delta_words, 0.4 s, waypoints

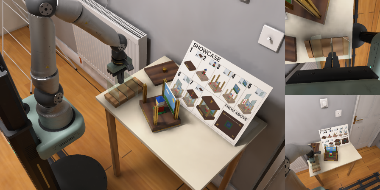R -99 944 992, 0 100 0, -75 0 -66, 2. Camera 1850, 0 72 69, 100 -1 0

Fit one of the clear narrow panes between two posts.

R right 15 up 81 near 13 cw 17 close 2
